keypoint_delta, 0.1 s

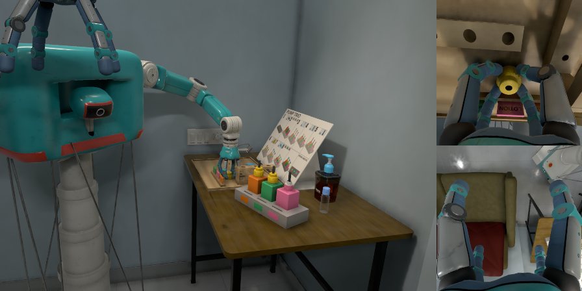R -193 6 410, 0 100 0, 54 0 84, 126, tips 0 -73 123, 72 0 123, 0 72 123, -72 0 123. L 60 448 1220, 0 100 1, 89 0 -45, 32, tips 0 22 124, 22 0 124, 0 -23 123, -22 0 124. Base. Camera 1222, 1 26 97, 100 -3 0

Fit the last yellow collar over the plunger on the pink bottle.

R500500500 L500500500483501509517501492t500482491i476500487m500525487r524500487 B500500500
